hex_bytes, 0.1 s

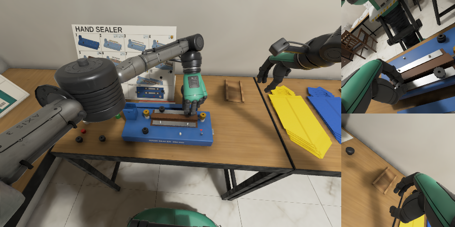R 311 321 374, 0 100 0, 5 0 100, 31, tips 15 24 124, 23 69 125, 6 70 125, -10 40 66, -21 39 60. L 59 421 350, 0 100 1, -12 -1 99, 6, tips 26 -39 122, 23 -59 124, 6 -61 124, -10 -43 56, -22 -41 51. Base. Head 4 43. Camera 495, -1 79 62, 100 1 0

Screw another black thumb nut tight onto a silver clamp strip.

800800800800800800AC5800800800800800800800800800800800800800800800802805801800800800F827F586B8258087BB8148007BC81380180881A7FF80E82A800800800800800
